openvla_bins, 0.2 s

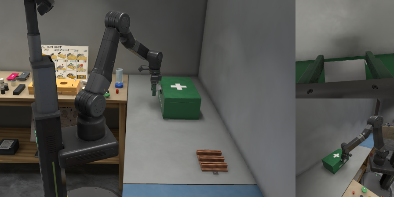R 36 -46 1863, -4 91 41, -5 -42 91, 76. Base. Camera 1642, 4 -91 -42

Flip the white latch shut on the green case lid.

129 108 119 129 128 128 84 128 128 128
